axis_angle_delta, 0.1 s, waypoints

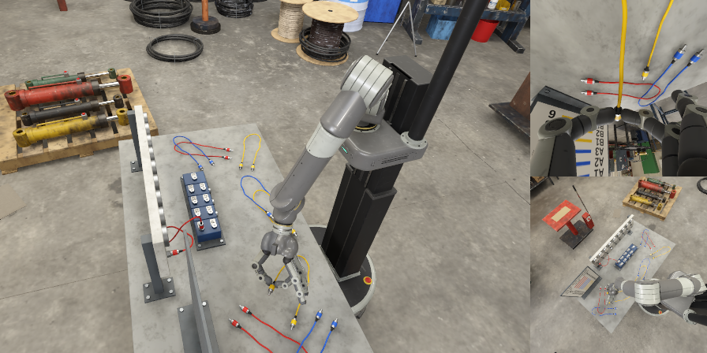R 526 370 974, 27 47 -84, -73 67 14, 8, tips 0 -17 158, 30 96 176, 0 14 161, -30 102 174. Base. Camera 835 868 1989, -32 -65 -69, -93 37 8

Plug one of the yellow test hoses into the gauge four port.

position: 3.3 -8.1 3.8; rotation: -0.02 0.10 -1.00 9.8; gripper: 0.0; thumb: 0.0 1.3 -0.8; index: 0.0 0.1 0.0; middle: 0.0 -2.0 -1.2; ring: 0.0 -0.3 0.1
base: 0.0 0.0 0.0
